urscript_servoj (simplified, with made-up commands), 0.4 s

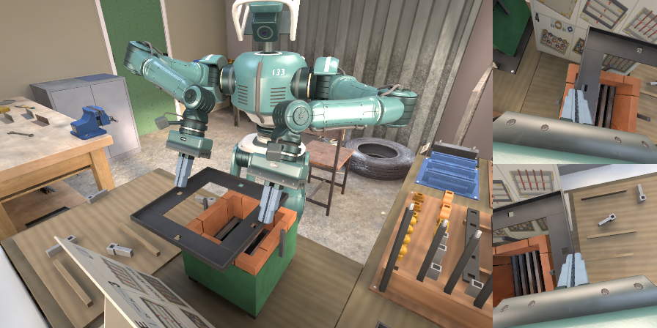R joints 112 20 -113 94 -99 72 -90, 554 -81 226, 45 -11 -88, -25 -97 -1, 3. L joints 91 36 -86 85 -105 72 -143, 617 158 226, 44 -11 -89, -25 -97 0, 3. Torso joints 423. Base. Camera 1025 263 574, -83 -30 -48, -33 94 -2
right: servoj([1.9602, 0.3507, -1.9738, 1.6459, -1.7217, 1.2556, -1.5683])
right: rq_move(249)
left: servoj([1.5965, 0.6256, -1.5054, 1.4809, -1.8368, 1.2632, -2.5036])
left: rq_move(249)
set_torso([0.423])
set_base([0.000, 0.000, 0.0000])

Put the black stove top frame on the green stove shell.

right: servoj([1.9554, 0.2929, -1.9634, 1.6675, -1.7386, 1.2688, -1.4940])
right: rq_move(255)
left: servoj([1.5837, 0.7232, -1.5036, 1.5751, -1.8455, 1.2505, -2.4940])
left: rq_move(255)
set_base([0.000, 0.000, -0.0002])
